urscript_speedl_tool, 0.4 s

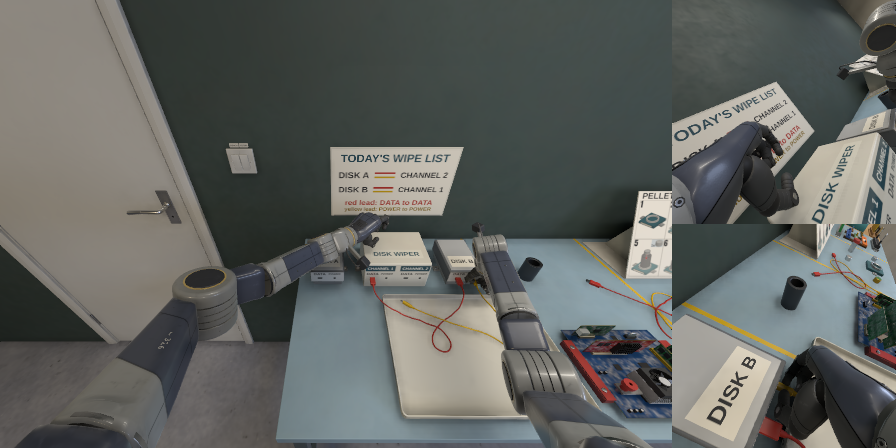R 444 647 528, -25 93 27, 97 26 -1, 0, tips 17 36 106, 19 56 108, 7 45 63, -10 44 56, -22 42 51. L 144 509 613, 53 71 47, -53 71 -47, 15, tips 17 -25 106, 17 -69 107, 6 -43 75, -10 -40 66, -21 -39 60. Base. Head 0 37. Camera 683, 0 61 79, 100 0 0

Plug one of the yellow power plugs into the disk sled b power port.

speedl(in_tool([0.007, 0.000, 0.001, 0.00, -0.01, 0.01]), a=5) # right
rq_move(254) # right
set_thumb([0.000, 0.000, 0.000]) # right
set_index([0.000, 0.000, 0.000]) # right
set_middle([0.000, 0.000, 0.000]) # right
set_ring([0.000, 0.000, 0.000]) # right
set_little([0.000, 0.000, 0.000]) # right
speedl(in_tool([0.001, 0.000, -0.001, 0.00, 0.00, 0.00]), a=5) # left
rq_move(213) # left
set_thumb([0.000, 0.000, 0.000]) # left
set_index([0.000, 0.000, 0.000]) # left
set_middle([0.000, 0.000, 0.000]) # left
set_ring([0.000, 0.000, 0.000]) # left
set_little([0.000, 0.000, 0.000]) # left
set_base([0.000, 0.000, 0.000])
set_head([0.00, 0.00])
